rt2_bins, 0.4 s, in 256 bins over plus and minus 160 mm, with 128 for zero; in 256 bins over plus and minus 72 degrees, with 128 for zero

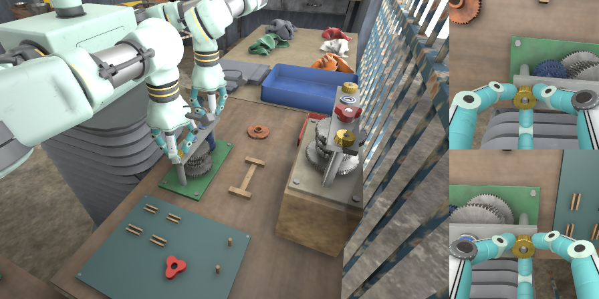R 356 -128 124, 0 0 -100, -51 -86 0, 22, tips 0 -20 146, 16 9 146, -15 10 146. L 363 51 124, 0 0 -100, 55 -84 0, 23, tips 0 20 145, 16 -9 145, -18 -8 145. Base. Camera 620 -465 494, -29 69 -66, 93 37 -2

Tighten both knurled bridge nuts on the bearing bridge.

0 128 128 128 128 128 40 242 128 126 129 129 129 129 126 128 129 128 128 127 128 128 42 242 128 128 128 128 128 128 128 127 128 128 128 128
